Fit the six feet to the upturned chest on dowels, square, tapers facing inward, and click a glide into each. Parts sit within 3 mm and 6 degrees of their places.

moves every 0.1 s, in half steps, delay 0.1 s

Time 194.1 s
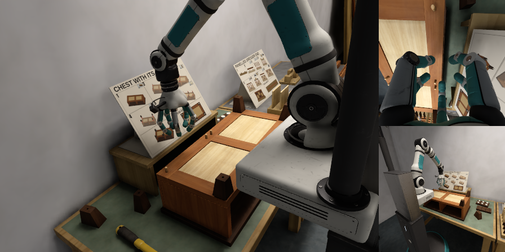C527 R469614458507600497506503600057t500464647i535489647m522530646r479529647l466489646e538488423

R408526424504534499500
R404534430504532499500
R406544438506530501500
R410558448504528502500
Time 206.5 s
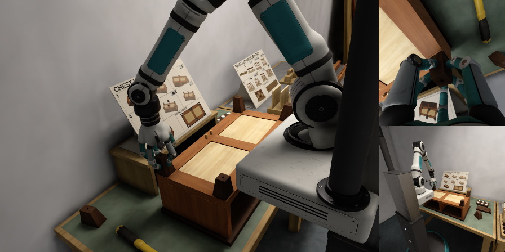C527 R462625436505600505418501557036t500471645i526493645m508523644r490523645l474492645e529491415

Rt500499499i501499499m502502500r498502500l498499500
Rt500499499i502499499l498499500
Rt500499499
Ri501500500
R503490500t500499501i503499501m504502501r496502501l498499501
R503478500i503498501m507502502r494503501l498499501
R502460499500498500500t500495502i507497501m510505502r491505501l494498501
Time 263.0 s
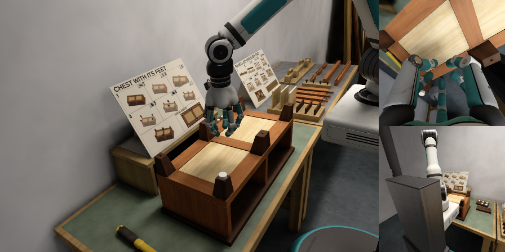C527 R516604452500600499581499442039t500473646i526492646m516522646r484522646l474491646e603489452

R521500624503520500500
R520500623502520499500
R519500624502522499500
R519500624503522500500
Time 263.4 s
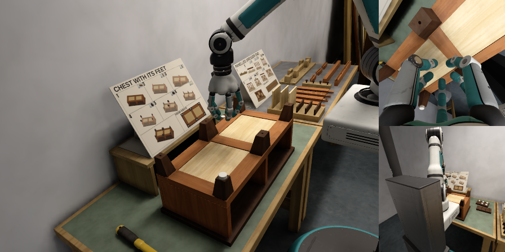C527 R520604477500600499572499431039t500473646i526492646m517522646r484522646l474491646e605488460

R520502623503522500500
R520502623502522499500
R521500624500522500500
R521500624501524502500
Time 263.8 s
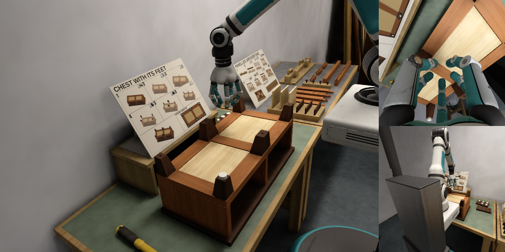C527 R524605504500600499559499420039t500473646i526492646m517522646r484522646l474491646e604490469

R520500623503524500500
R520500623503522500500
R520502623502522499500
R520504623500522500500
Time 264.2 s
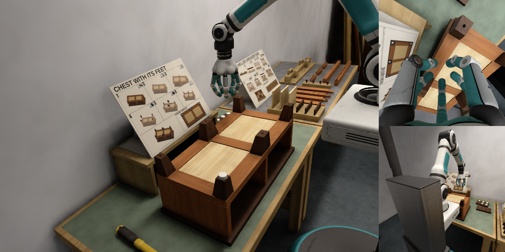C527 R528606535500600499542499409039t500473646i526492646m517522646r484522646l474491646e601495480

R520508623501522502500
R520512623503522500500
R519520621502522499500
R519532618500520500500
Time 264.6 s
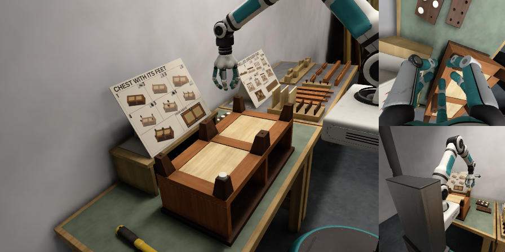C527 R531609559500600499528499404039t500473646i526492646m517522646r484522646l474491646e598504495

R518542614501520502500
R520556606503518500500
R518570597503516500500
R514586582503516500500
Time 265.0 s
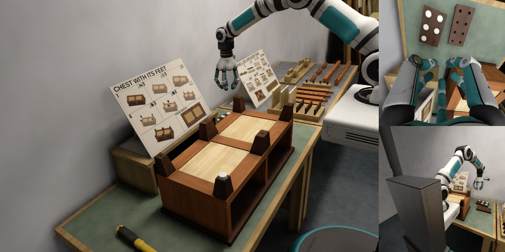C527 R535621583500600499515499401039t500473646i526492646m517522646r484522646l474491646e595520510

R511598567501516502500
R507606550501514502500
R507608535503512500500
R502596519503508500500
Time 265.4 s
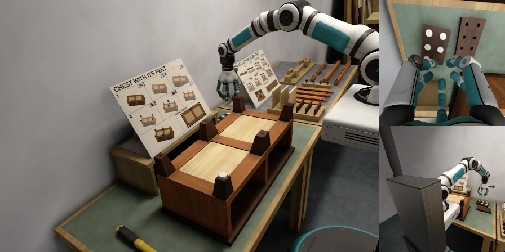C527 R537647596500600499503499400039t500473646i526492646m517522646r484522646l474491646e592539520

R500578507
R501560502
R502544499
R502528499
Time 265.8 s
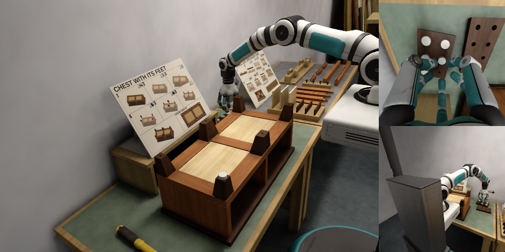C527 R537659596500600500502500400039t500473646i526492646m517522646r484522646l474491646e590550523

R502516499
R502508499
hold
hold
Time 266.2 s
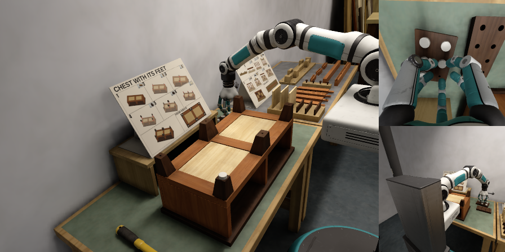C527 R537661596500600500502500400039t500473646i526492646m517522646r484522646l474491646e590551523

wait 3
R502498496
R501498494
hold
hold
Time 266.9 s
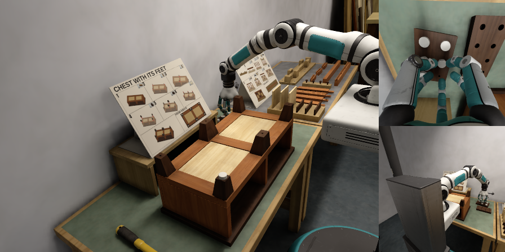C527 R537661596500600500502500400039t500473646i526492646m517522646r484522646l474491646e590551523

hold
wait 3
R502512499
R502528499
R502536499
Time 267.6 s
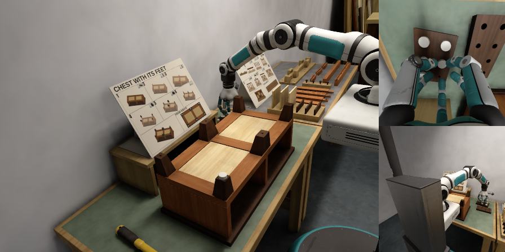C527 R537665596500600500502500400039t500473646i526492646m517522646r484522646l474491646e590553523

R502532499t500501500i499500500m499499500r500499500l501500500
R502526499t500504500i496501500m497497500r502496500l504501500
R502518499
R502508499t500504500i496501500m497497500r503496500l504502500
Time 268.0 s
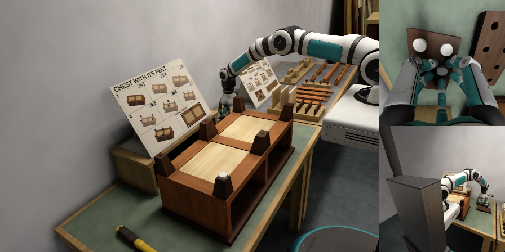C527 R536670596500600500502500400033t500475646i524492646m515520646r485520646l476492646e589558524

Rt500504500i496501500m497496500r503497500l504502500
Rt500504500i496501500r503497500l504502500
Rt500504500i496501500m497496500r503497500l504501500
Rt500504500i496501500m497496500r503496500l504501500
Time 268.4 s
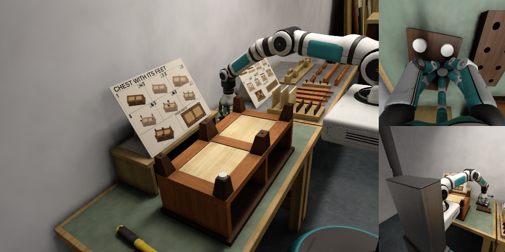C527 R536670596500600500502500400024t500480646i520493646m512516646r488517646l480494646e589558524

Rt500504500i495501500l504501500
Rt500504500i495502500m497496500r503496500l504501500
Rt500499500i495502500m501500500r499500500l505501500
Ri494502500l500500499
